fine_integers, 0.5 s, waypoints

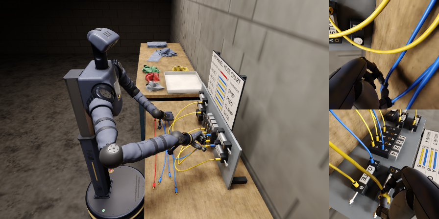R 614 -336 265, 83 -25 -49, 23 97 -11, 1, tips 18 35 105, 18 58 108, 6 46 62, -10 43 56, -23 42 51. L 463 245 30, -1 68 -73, -100 -1 0, 3, tips 17 -34 107, 18 -58 109, 6 -45 62, -10 -42 55, -22 -42 50. Base. Camera 320 -1067 989, 7 84 -54, 100 -7 1
61414,-33611,26505,1769,20835,-2566,138,1836,3526,10539,1840,5757,10763,633,4570,6209,-1013,4349,5600,-2260,4244,5089,46300,24489,2953,-17980,17731,7073,251,1734,-3397,10710,1823,-5820,10868,611,-4477,6198,-1027,-4200,5543,-2193,-4187,5032,0,0,0

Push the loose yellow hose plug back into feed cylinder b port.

66580,-32236,24377,-510,21871,-1196,0,1886,4524,10091,2090,4606,10013,633,4570,6109,-1013,4399,5450,-2173,4208,5012,46298,24490,2954,-17986,17736,7070,54,1734,-4597,10010,2031,-4659,10232,612,-4455,6260,-1027,-4300,5543,-2122,-4111,5054,-6,0,-2
